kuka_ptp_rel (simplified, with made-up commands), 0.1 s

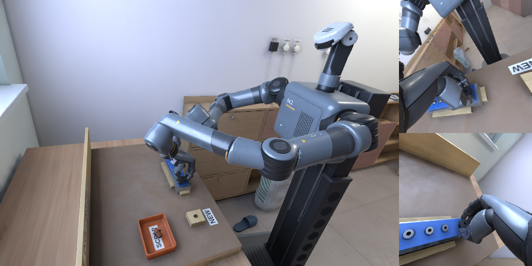R joints 45 47 -55 111 26 -94 91, 597 -150 101, 0 1 -100, 88 -48 0, 22, tips 17 27 123, 25 66 124, 6 65 124, -13 42 57. L joints 75 27 -63 61 113 -100 -102, 565 36 100, -1 0 -100, 88 48 -1, 21, tips 17 -28 123, 25 -65 125, 6 -64 124, -14 -43 56. Torso joints 692. Base. Camera 711 678 637, -25 -85 -46, -97 22 12

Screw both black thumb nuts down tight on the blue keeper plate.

R: PTP_REL {A1 -0.26, A2 0.60, A3 0.08, A4 0.41, A5 0.09, A6 1.19, A7 -1.18}
R: GRIP(23.6)
L: PTP_REL {A1 -0.19, A2 0.27, A3 0.16, A4 0.37, A5 0.07, A6 0.65, A7 0.84}
L: GRIP(22.0)
